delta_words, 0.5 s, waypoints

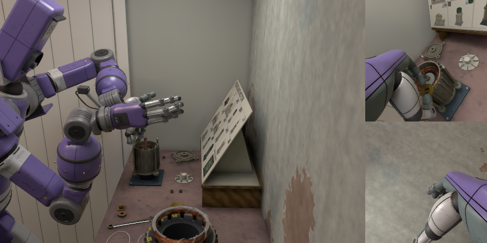R -49 258 861, 79 -18 59, 58 -10 -81, 96, tips 15 -12 123, 21 106 124, 4 106 125, -13 107 122. L -181 551 1247, 0 100 0, -47 0 -88, 11, tips 17 -29 106, 17 -64 108, 6 -45 64, -10 -42 58. Base. Camera 747, 0 35 94, 100 0 0

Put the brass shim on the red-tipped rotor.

R right 0 tipaway 0t500500500 L right 24 up 11 away 73 tipaway 1 ccw 11 close 11t500499498i501504498m500500500r500500500 B500500500
